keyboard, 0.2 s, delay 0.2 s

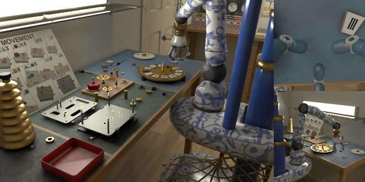R 243 443 1434, 0 99 11, 82 -6 57, 40, tips 0 -28 133, 24 14 132, -24 13 132. Base. Camera 1269, 1 41 91, 100 -2 0

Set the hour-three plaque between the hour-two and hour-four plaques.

> f4 w19 e19 j2 x1
